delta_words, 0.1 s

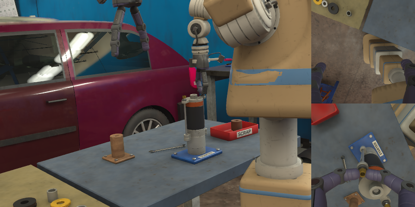R 150 251 1371, 0 100 0, 12 0 -99, 7, tips 0 -13 129, 0 10 130. L -61 44 927, 0 100 0, 44 0 90, 126, tips 0 75 146, 0 -74 147. Base. Camera 470, -1 19 98, 100 7 0

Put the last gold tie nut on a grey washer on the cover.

R right 0 cw 11 close 7t500502499i500495498 L right 0 B500500500
